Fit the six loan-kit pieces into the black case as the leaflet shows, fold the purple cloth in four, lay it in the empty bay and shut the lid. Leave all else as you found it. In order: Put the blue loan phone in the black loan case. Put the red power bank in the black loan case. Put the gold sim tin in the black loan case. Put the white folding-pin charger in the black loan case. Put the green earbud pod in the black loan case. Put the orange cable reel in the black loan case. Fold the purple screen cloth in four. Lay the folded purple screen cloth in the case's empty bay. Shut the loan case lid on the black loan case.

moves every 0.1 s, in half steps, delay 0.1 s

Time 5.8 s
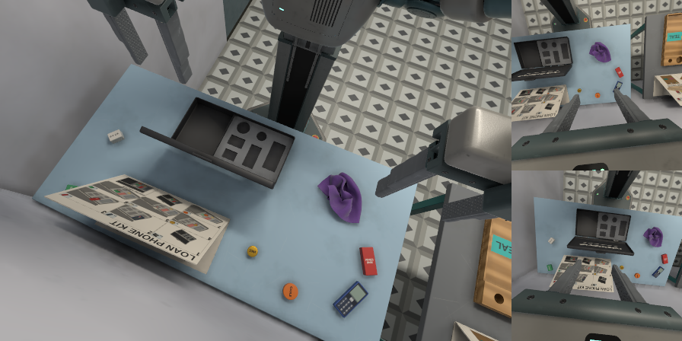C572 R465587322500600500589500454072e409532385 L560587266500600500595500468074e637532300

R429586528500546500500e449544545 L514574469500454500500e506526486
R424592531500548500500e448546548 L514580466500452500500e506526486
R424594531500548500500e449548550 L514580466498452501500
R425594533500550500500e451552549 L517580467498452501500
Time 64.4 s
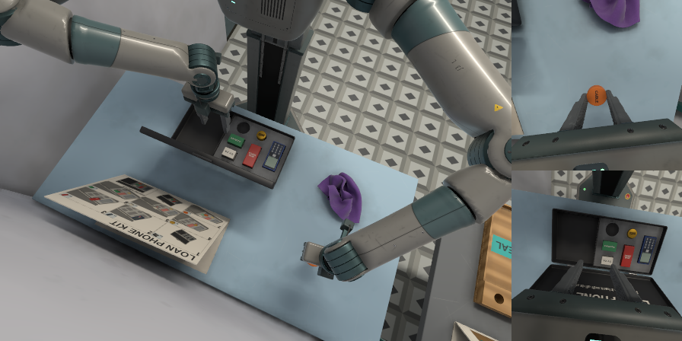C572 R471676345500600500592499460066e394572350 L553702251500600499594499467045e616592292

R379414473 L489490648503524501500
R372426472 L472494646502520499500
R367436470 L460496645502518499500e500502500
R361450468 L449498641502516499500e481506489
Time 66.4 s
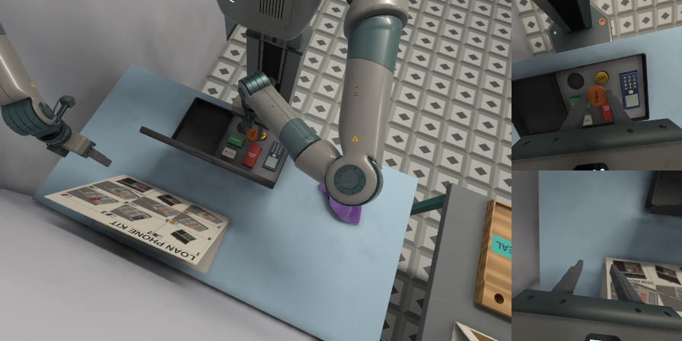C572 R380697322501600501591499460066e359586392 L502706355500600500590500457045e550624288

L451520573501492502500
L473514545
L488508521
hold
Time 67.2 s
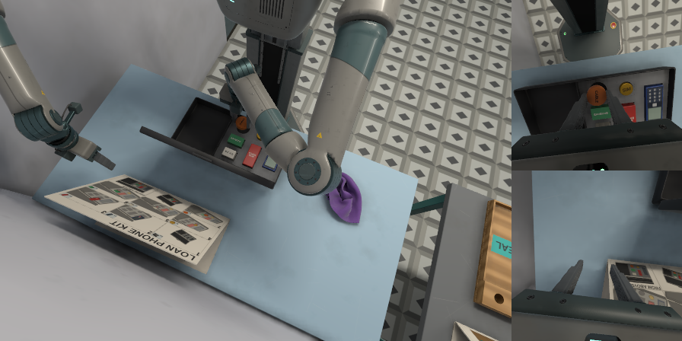C572 R380701322500600500592500460066e359588392 L495708365500600500592500460045e539632293

hold
R506496499 L506500499
hold
R506496499
hold
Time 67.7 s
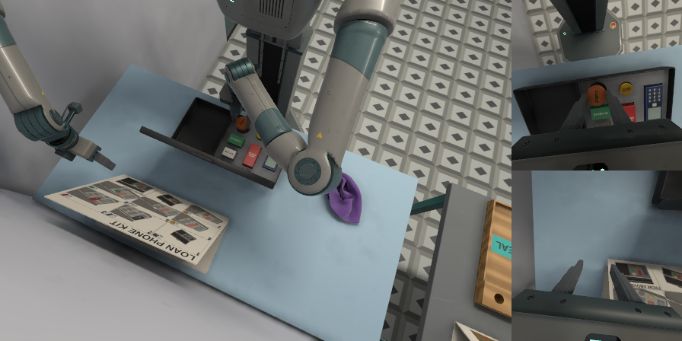C572 R381701322500600500591500460066e359588391 L495709364500600500592500460045e540632293

hold
hold
L504512500
L504526498
L505536497
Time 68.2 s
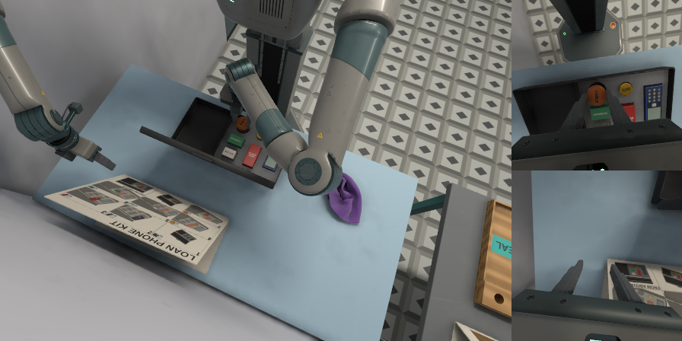C572 R381701322500600500591499460066e359588391 L496709364500600500592500460045e540633293

L504534498
L504530500
L503524501
L503516501
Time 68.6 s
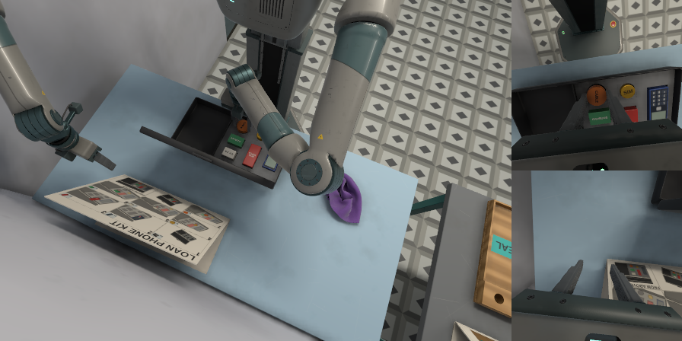C572 R381701322500600500591500460066e359588391 L496715364500600500592500460045e542636294

L503508501
hold
hold
L503504501500500500513
hold
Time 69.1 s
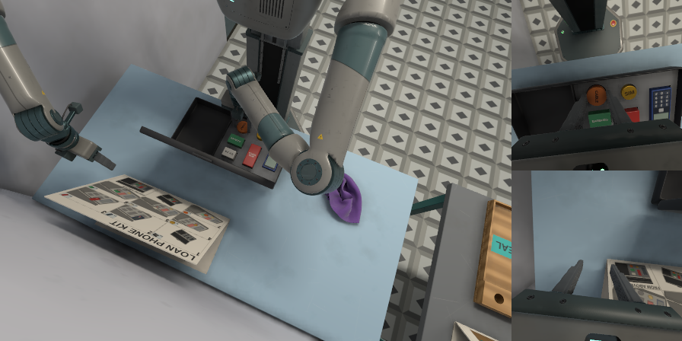C572 R381701322500600500591499460066e359588391 L496716364500600500592500460045e542636295

hold
hold
R505484502 L504484503
R508464503500504500500 L504462503
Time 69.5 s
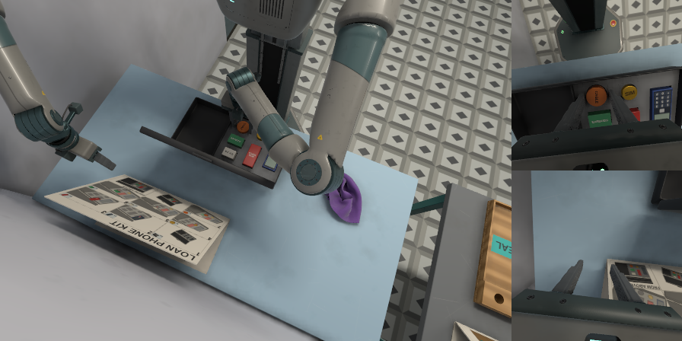C572 R381701322500600500591500460066e359588391 L496717364500600500592500460058e542636295

R520436504500510500500 L501432493500498500500
R538410508500518500500e499448507 L496404478500496500500
R560394513501522502500 L492388457500492500500
R577388516501524502500 L490380438500490500500e518392455
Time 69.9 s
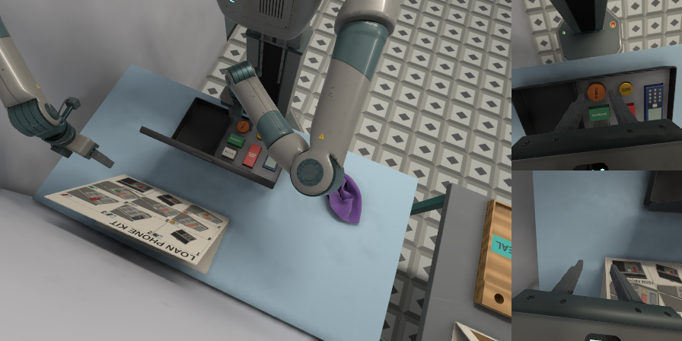C572 R384691322501600499589499454066e359581393 L495706362500600500592500461058e541628291

R590392520501524502500 L490382425500490500500e533384455
R598400523502524499500 L489386414500490500500e548380456
R605408526502524499500 L491390409500488500500
R611416530502522499500 L491394402500486500500
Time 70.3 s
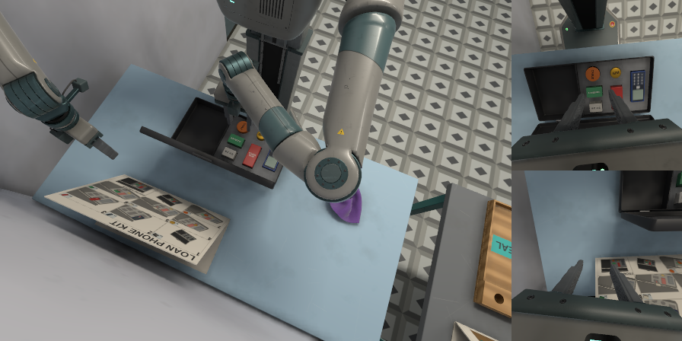C572 R398674325500600499582500443066e360571393 L493687350500600500594500466058e547609284

R616424532502522499500 L494398398500486500500
R622434534502522499500e530454461 L498404392500486500500
R625444536502522499500e535454454 L500410386500486500500
R629456539500522500500e540454446 L501416381500484500500
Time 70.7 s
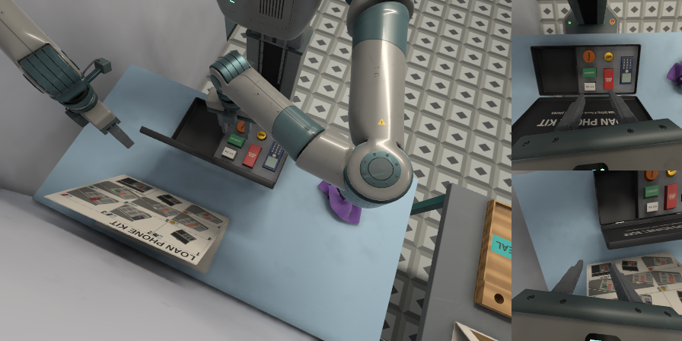C572 R416662330500600500574500433066e364563388 L492671333500600500596500474058e559594281

R631470540499520498500e549468436 L503426376500484500500
R633486543501520497500e555478426 L506436372498482501500
R630506545501520497500e560488419 L508452367498482501500
R626530547502520499500e564508408 L508470362497482499500
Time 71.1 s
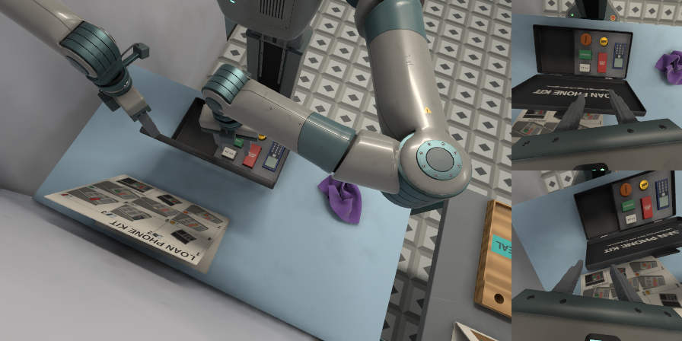C572 R437658336499600499566500424066e372558377 L492660313500600501598500483058e571586280

R613556542502520499500e565532405 L509494360499480498500
R596580540502520499500e562554409 L509518361499480498500
R569590531501518497500 L509546370498478501500
R544584521499514498500 L507572383498478501500
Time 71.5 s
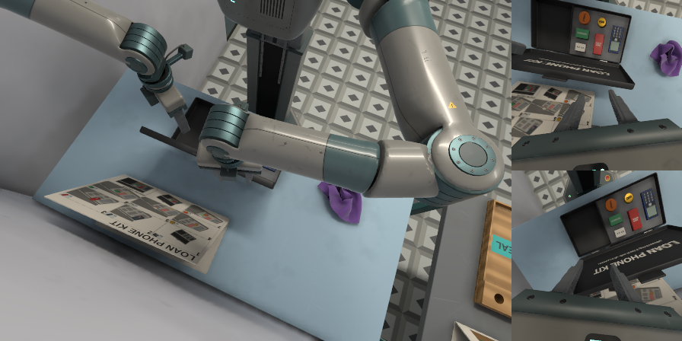C572 R454667342499600500557501418066e383564362 L493659290501600501600500493058e577587281

R521560512 L504596400498476501500
R508534507499504498500 L501612417497476499500
L500626437496476500500
L499634453496476500500
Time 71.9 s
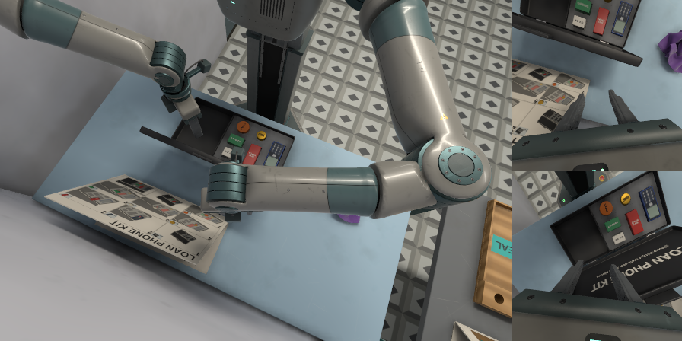C572 R458677344500600500552500415066e384571359 L494674274500600501600499507058e577596281

L499628471496478502500
L499608485498482501500
L498576496498488501500
L499542503
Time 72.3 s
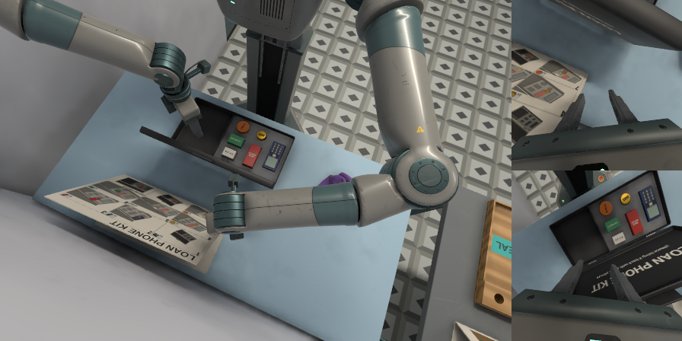C572 R458677344500600500552500415066e384571359 L494693268500600501598500518058e575607282

hold
hold
hold
hold
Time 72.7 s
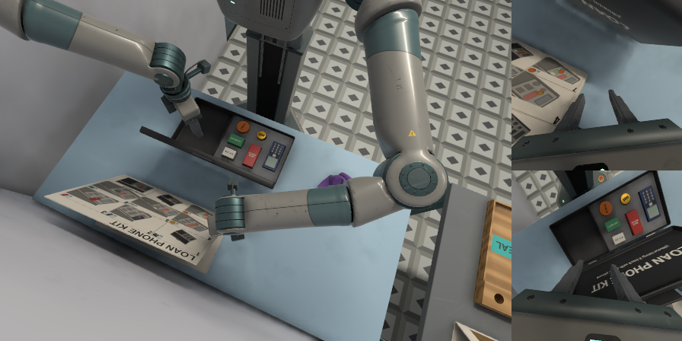C572 R458677344500600500552500415066e384571359 L494697268500600500598500520058e575608282

hold
hold
R499500503 L499498503
L497498504
R497500504
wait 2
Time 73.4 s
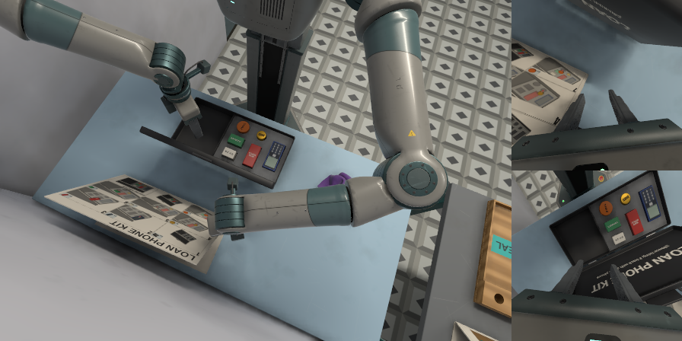C572 R458677344500600500552500415066e384571359 L493697268500600500598500520058e575608282

hold
hold
B499502500
B496507500
B492515500
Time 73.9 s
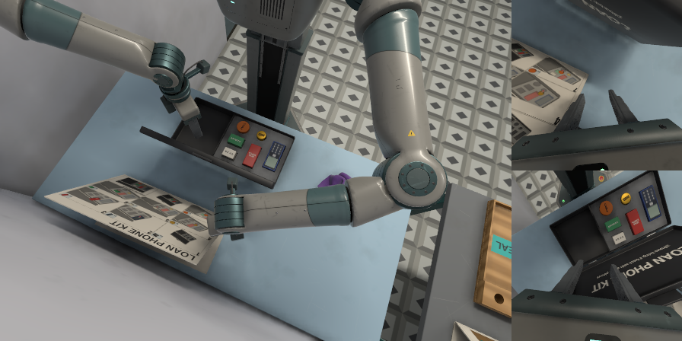C572 R458677344500600500552500415066e385571359 L493697268500600500598500520058e576608282

B487524500
B483532499
B479539499
B475545499
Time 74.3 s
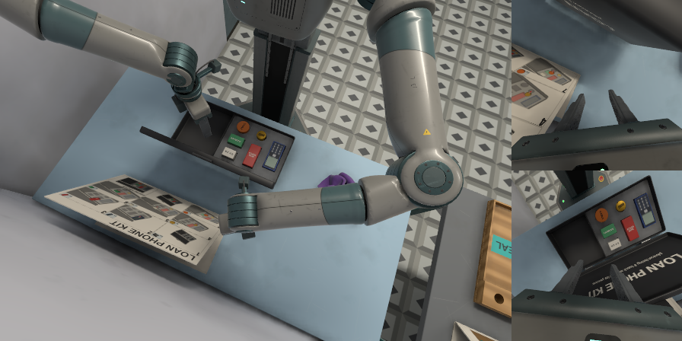C572 R469677345501600500552500415066e399571360 L505697270500600500598500520058e589608283

B472551500
B470556499
B468560499
B466563499
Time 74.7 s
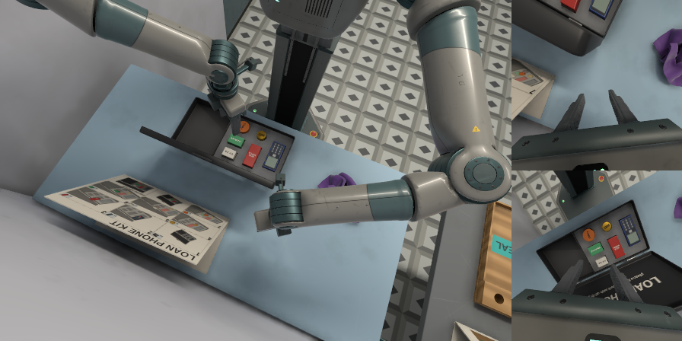C572 R493677347500600500552500415066e423571363 L529697272500600500598500520058e614608285

B465565499
B465566499
B465565499
B465563500
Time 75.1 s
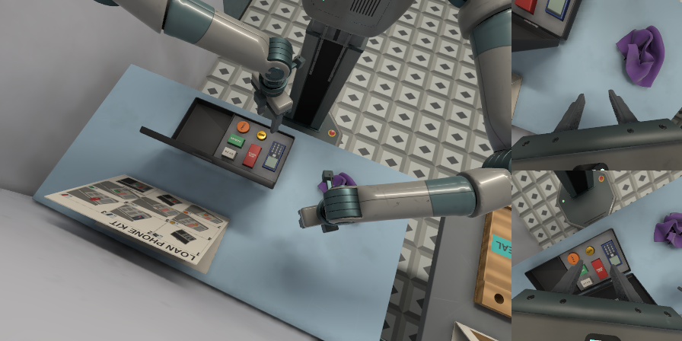C572 R524677349500600500552500415066e454571366 L559697274500600500598500519058e644608287

B467561499
B469558499
B472553499
L498498501 B474547500
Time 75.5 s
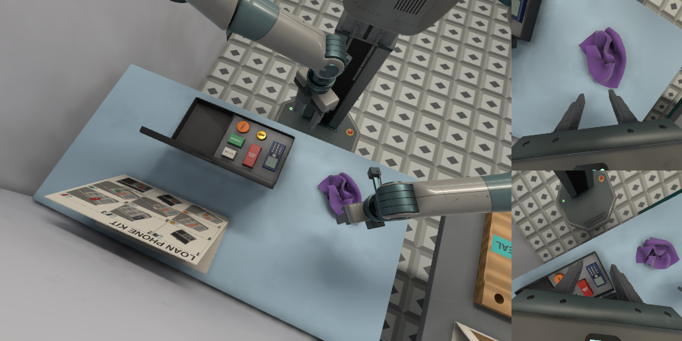C572 R552677352500600500552500414066e480571368 L586697276500600500598500519058e670608289

B478540500
B482533499
B486526499
B490518500
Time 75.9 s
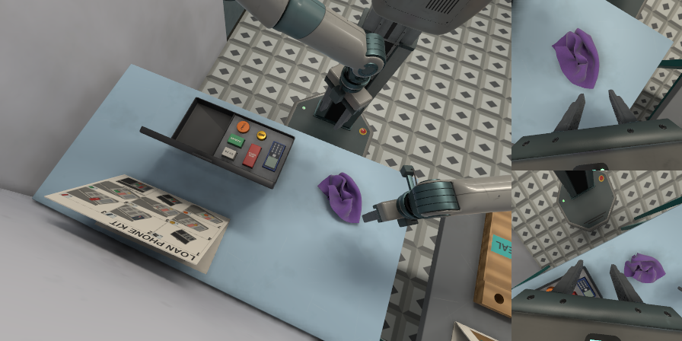C572 R569677353500600500552500414066e496571370 L604697277500600500598500519058e686608290

B495509500
hold
hold
hold
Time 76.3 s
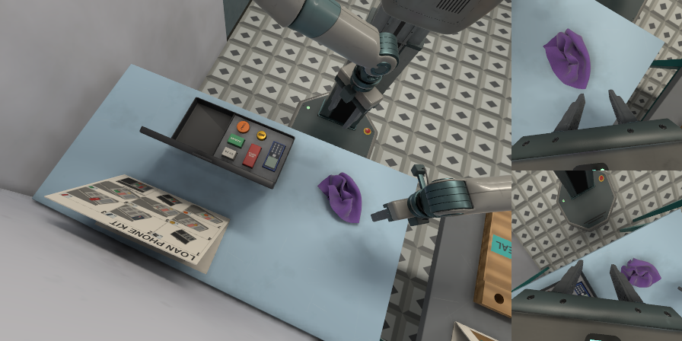C572 R573677353500600500552500414066e499571370 L608697278500600500598500519058e689608291

hold
hold
R496506482
R481516458
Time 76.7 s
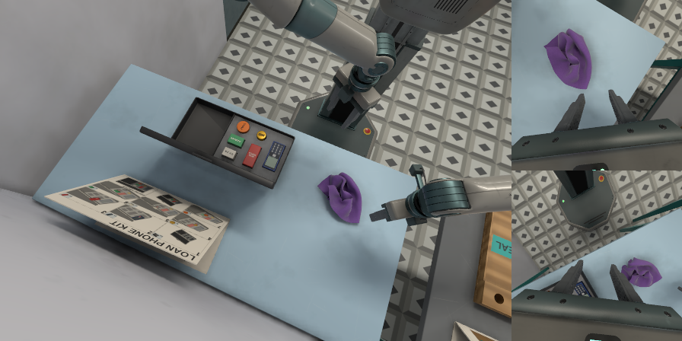C572 R573677354500600500551500414066e499571370 L607697278500600500598500519058e689608291

R467528425
R456538401e500524496
R452544385
R450548382
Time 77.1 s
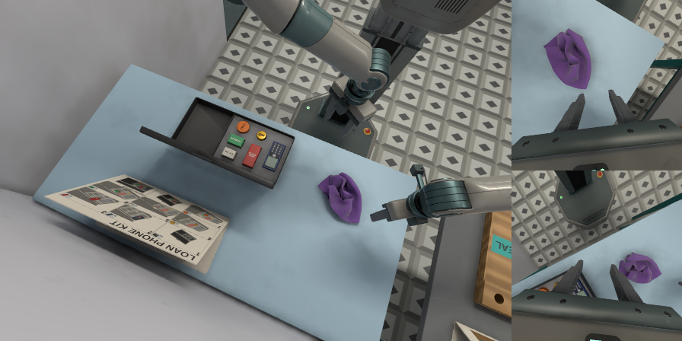C572 R568682341500600501551500414066e499575369 L607697278500600500598500519058e689608291

R453554383
R454558389
R464560413
R473554442
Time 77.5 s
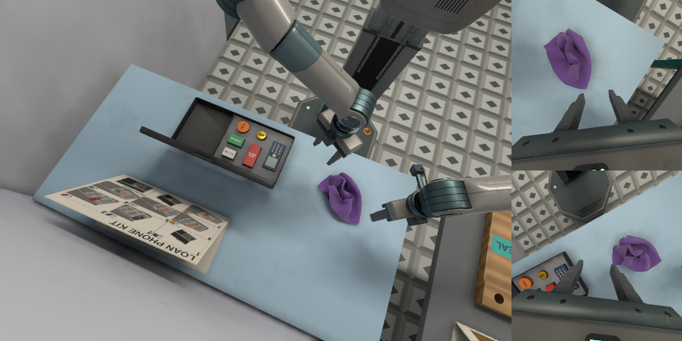C572 R560691323501600501552501414066e501583366 L607697278500600500598500519058e689608291

R486538471
hold
hold
R501500502
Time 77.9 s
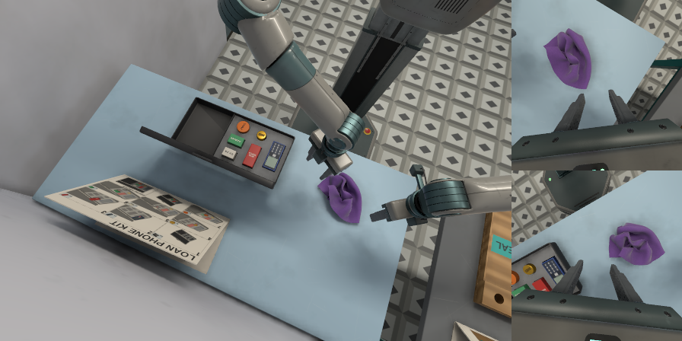C572 R557697317500600501551500414066e502586365 L607697278500600500598500519058e689608291

hold
hold
R485494510501504497480 L483500515500498500476
R466486521504506494500e469496529 L462502532500496500500
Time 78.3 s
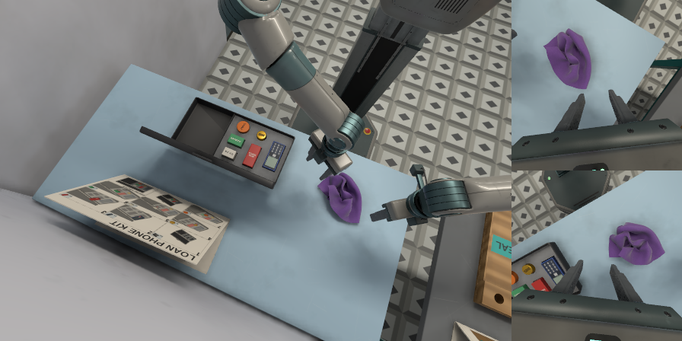C572 R558697317500600500551500414065e501586365 L607697278500600500598500519058e689608291

R435478536507512488500e440494559 L434506553500492500500
R413472550511514481500e421492584 L411510569500490500500
R399468557513518476500e412496602 L399512579500486500500
R393468560512518474500 L392514585500486500500
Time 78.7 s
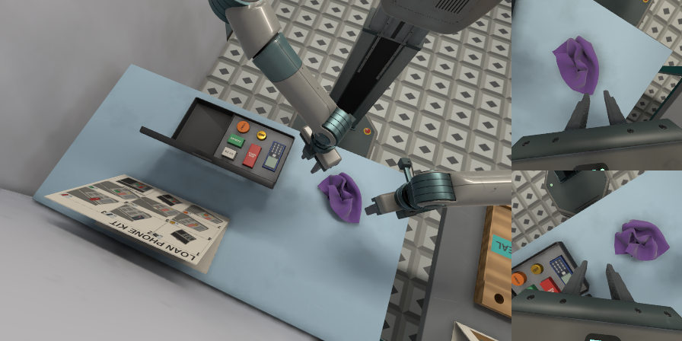C572 R548694322507600504546500411046e490585377 L597698285500600500597500523034e678611291

R395472559512520474500 L392514585498486501500
R400480556511518477500 L394516584498486501500
R422500545510516479500 L396524583500486500500
R447514533507512483500 L402530577500486500500
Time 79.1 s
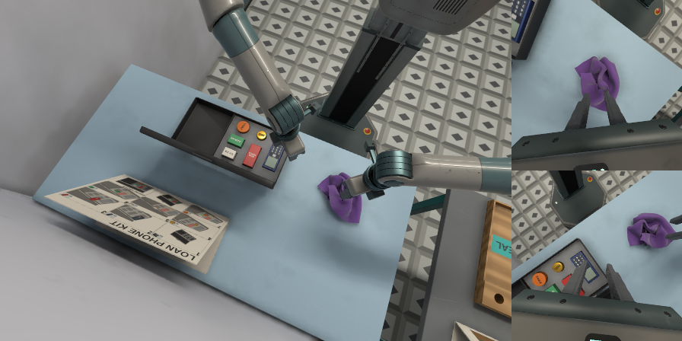C572 R531690331522597508536500407046e478587395 L580701299500600500595500531034e660615294

R473518518 L423536561501488502500
L450538543
L476528523
L492514511499498503500
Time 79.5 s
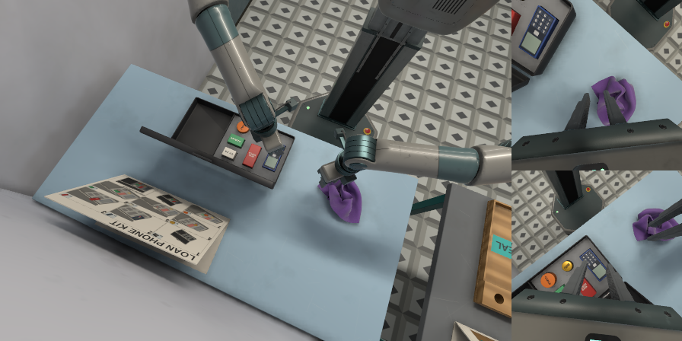C572 R525693334529595510533500405046e477590398 L567707308501600500593499537034e649620299

hold
L501500502
R501498502 L501500502500500500500
hold
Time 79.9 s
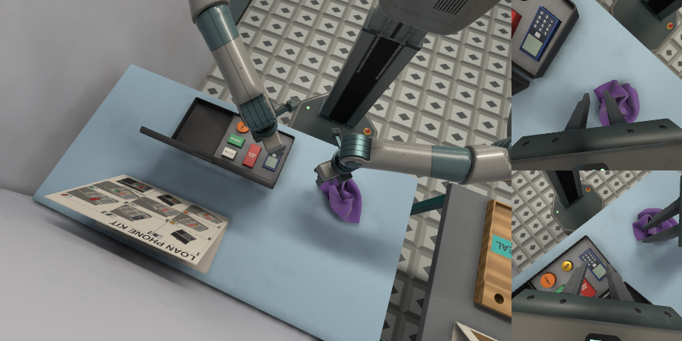C572 R526692334528595510533500405046e477590398 L566708309500600500593500538034e649621299

L503498501
hold
hold
R505496502 L504496500
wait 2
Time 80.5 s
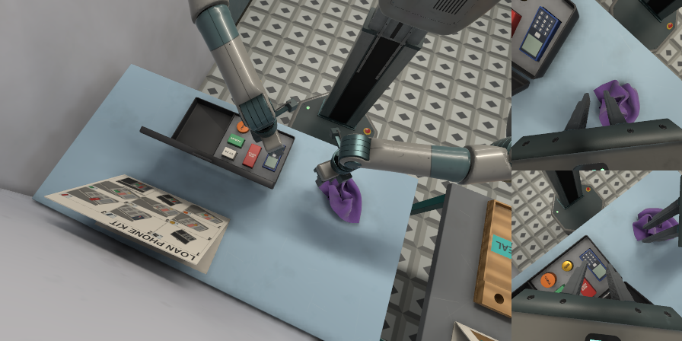C572 R526692334528595510533500405046e477590398 L567708309500600500593500537034e649621299

L504498500
hold
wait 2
L503522501
L502546499
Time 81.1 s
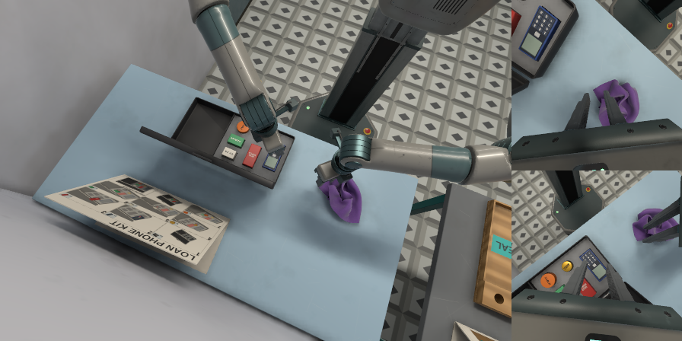C572 R526692334528595510533500405046e477590398 L567709309500600500593500537034e649621299

L503568501
L502572499
L501564502
L502550499
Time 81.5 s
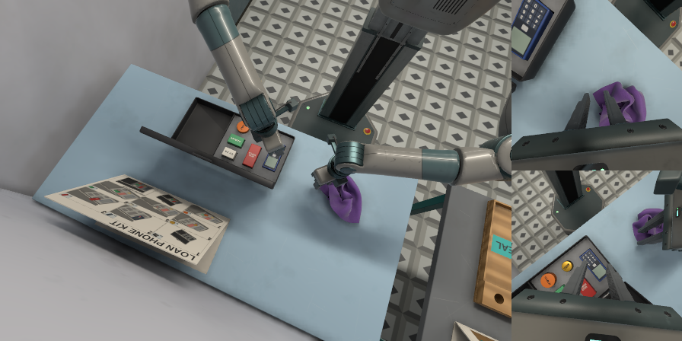C572 R526692334528595510533500405046e477590398 L567720308500600500593500537034e648627301

L501530502
hold
hold
hold
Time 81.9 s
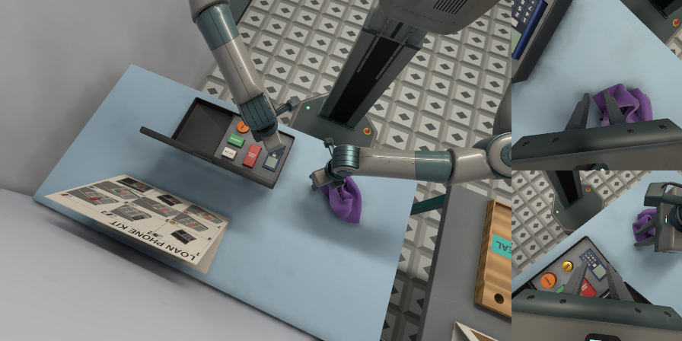C572 R526692335528595510533500405046e477590398 L567723309500600500593500537034e647629302

hold
L503506501498500501466
hold
hold
hold
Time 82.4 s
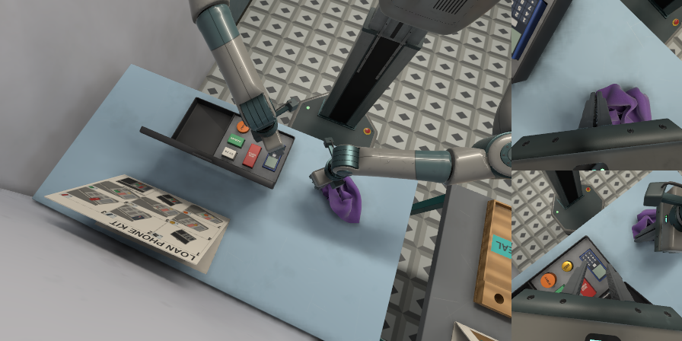C572 R526692335528595510533500405046e477590398 L567723309500600500593500537002e647629302

hold
hold
hold
R508494498502506495500 L503484501
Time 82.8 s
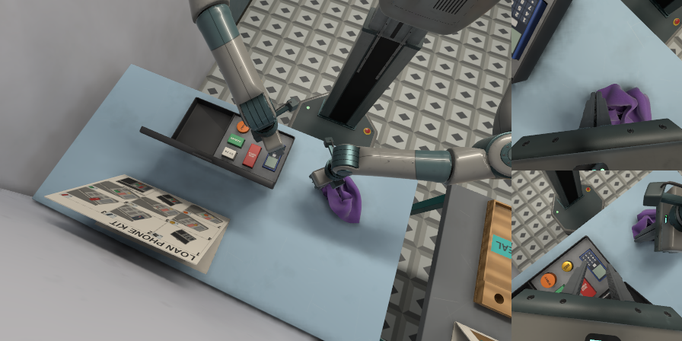C572 R526692335528595510533500405046e477590398 L567723309500600500593500537002e647629302

R515488499505510487500 L505458502
R523480497508518476500 L507422505
R530474498508522467500 L512390510
R535470498508528462500 L519374520
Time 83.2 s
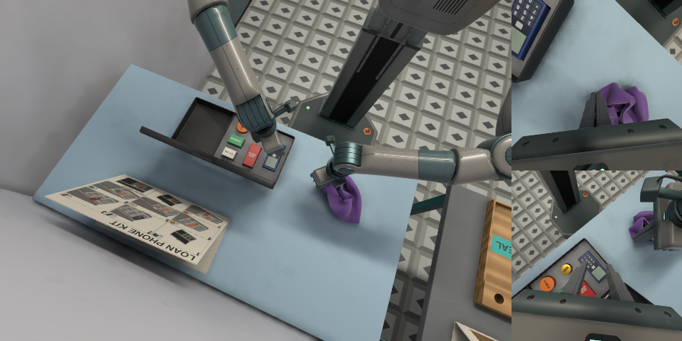C572 R528691334536593510527500404046e476592400 L567716309500600499593501537002e649624300

R537468497508528458500e490532525 L524366526502500499500
R538468495506530457500 L528364529
R536466491506530457500 L530362530
R536466491504530458500 L530362530502498499500
